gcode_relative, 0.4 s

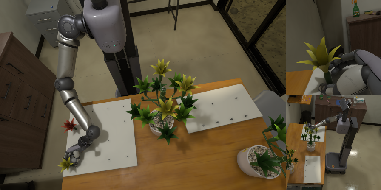R 620 -302 29, 83 -26 -50, -30 -95 0, 29, tips 12 19 104, 20 60 105, 5 60 105, -9 34 55. Base. Camera 712 122 807, -48 -1 -88, 14 99 -9

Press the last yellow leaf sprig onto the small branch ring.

G91 G1 X0.0 Y0.0 Z0.0 A0.0 B0.0 C0.0 S14.3
M100 (thumb) -0.1 7.7 0.0
M100 (index) 0.1 -8.9 0.1
M100 (middle) 0.3 -7.3 0.0
